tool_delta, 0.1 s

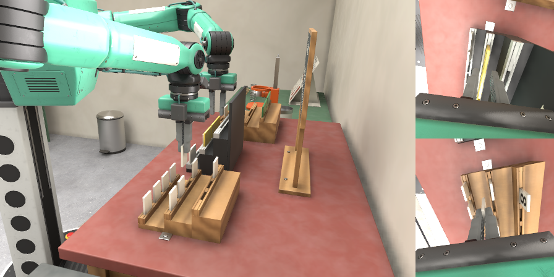R -52 291 716, -1 100 -3, 96 0 -27, 4. L 34 279 995, 0 100 0, 96 0 -27, 20. Base. Camera 1223, 1 35 94, 100 -2 0

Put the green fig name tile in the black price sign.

R543482496500498500496 L546504487500500500500 B500500500
